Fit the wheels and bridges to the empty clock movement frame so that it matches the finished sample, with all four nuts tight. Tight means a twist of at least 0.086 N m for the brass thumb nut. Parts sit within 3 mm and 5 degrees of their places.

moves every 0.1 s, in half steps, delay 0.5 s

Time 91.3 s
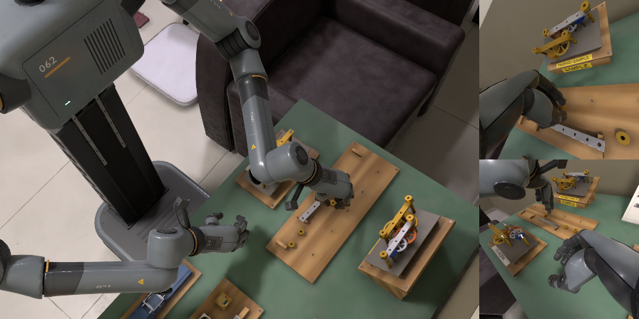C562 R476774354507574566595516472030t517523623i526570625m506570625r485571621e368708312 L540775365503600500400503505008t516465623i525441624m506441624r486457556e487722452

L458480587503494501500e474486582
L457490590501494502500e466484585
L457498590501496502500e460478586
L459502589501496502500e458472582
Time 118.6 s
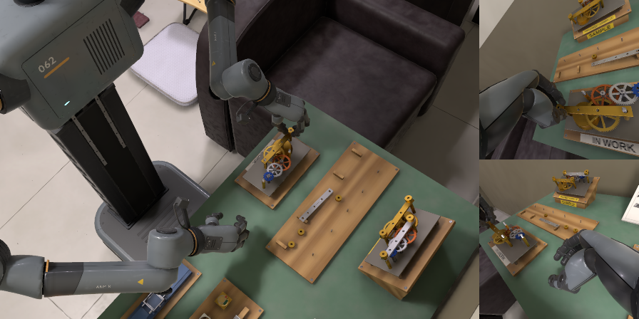C562 R476774354507574566595516472030t517523623i526570625m506570625r485571621e368708312 L516768413503600499402503519006t518463623i525442624m506440623r487460562e472705506

L501498497498556501500
L500498496498536501500t498470484m500509495r500499499
hold
hold
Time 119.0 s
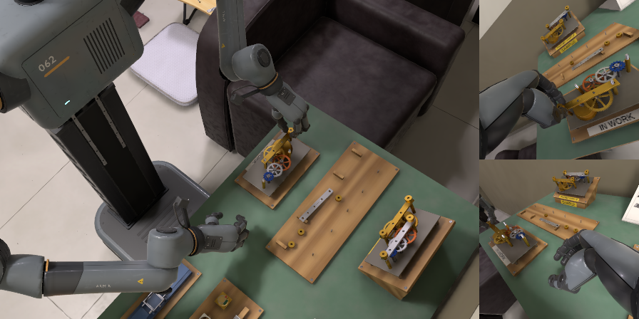C562 R476773354507574566595516472030t517523623i526570625m506570625r485571621e368708312 L516767414502600498419503559005t520462622i525440624m506441623r487460559e477689512

L500498496500482500500t499476489i499516494m500507497r500499499
L500498496500462500500t499491497i500505498m500503499r500499500
L500498496500442500500t501500500i500499500m500499500r500501500e468568500
L500498496500428500500t501501500i500497501r500501501
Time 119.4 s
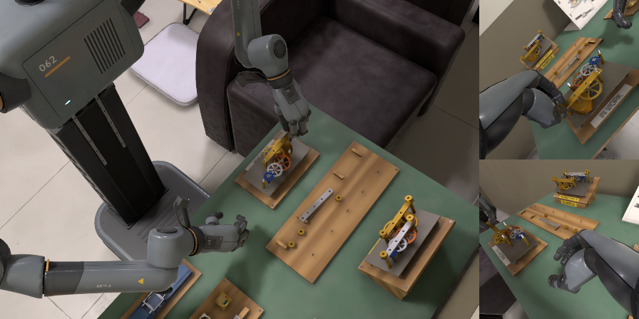C562 R476774354507574566595516472030t517523623i526570625m506570625r485571621e368708312 L517767414501600497445503584005t521463622i525440624m506443622r487459558e484676512

L501498497500422500500t501501499i500497500m500499499
R503500501 L501500497500420500500t501501499i500497500m500499499
L501500497500420500500i500497500m500498500e474598448
R500500500 L499500498500426500500t496503501i500502500m500499502r500501509
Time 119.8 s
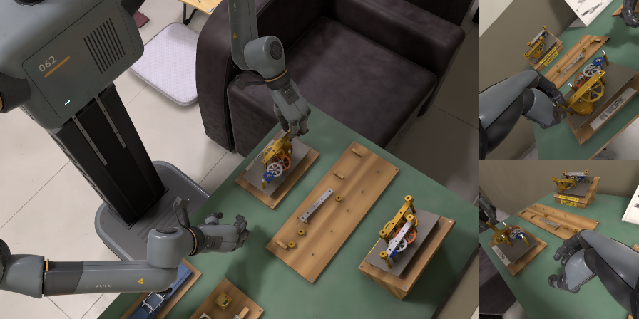C562 R476774354507574566595516472030t517523623i526570625m506570625r485571621e367708312 L516767414502600497435503576006t520464623i525441624m506442623r486457557e481681513

L499500498502452499500t496504501i500504500m500501502
L499500498502480499500i500505500
L500500500502494499500i500505500m500504500
L500500500500496500500t500494499i500503499m500502499
